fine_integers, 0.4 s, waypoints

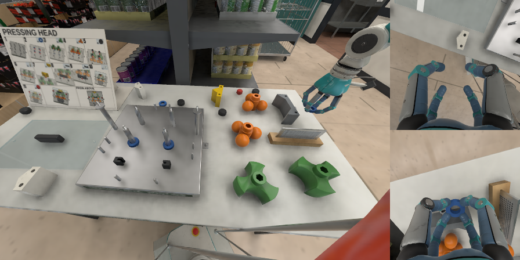R 305 -596 890, -1 0 -100, -3 100 1, 28, tips 0 -20 122, 21 0 122, 0 21 123, -20 0 122. L 382 341 1016, 1 0 -100, 58 -81 1, 54, tips 0 34 123, 34 0 123, 0 -34 123, -34 0 123. Base. Head -25 50. Camera 145 -33 1212, 58 -27 -77, -42 -91 0
30453,-59572,89038,511,-31356,-77,2750,0,-1974,12245,2082,0,12217,0,2116,12265,-2018,0,12206,38193,34099,101590,29868,9537,121,5416,0,3397,12289,3359,0,12315,0,-3360,12273,-3352,0,12257,0,0,0,-4360,8723

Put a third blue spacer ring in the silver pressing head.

36328,-44367,91453,2959,-31171,-125,1301,0,-281,11349,-199,0,10986,0,-228,11023,185,0,11007,38200,34097,101581,29865,9534,117,5429,0,3406,12287,3407,0,12309,0,-3369,12267,-3363,0,12251,0,-1,5,-4355,8724
